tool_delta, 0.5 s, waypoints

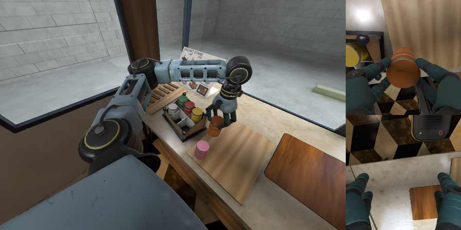R 426 227 -185, 0 100 0, -57 0 82, 112, tips 19 -66 131, 19 66 131, -19 66 131, -19 -66 131. L 193 370 333, 1 100 0, 53 -1 -85, 38, tips 19 27 130, 19 -27 131, -19 -27 131, -19 27 131. Base. Head 55 45. Camera 561, 0 71 71, 100 0 0

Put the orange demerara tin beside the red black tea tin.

R500500500500500500500 L456342448501500499486t499489498i500519494m500519494r500482495 B500500500
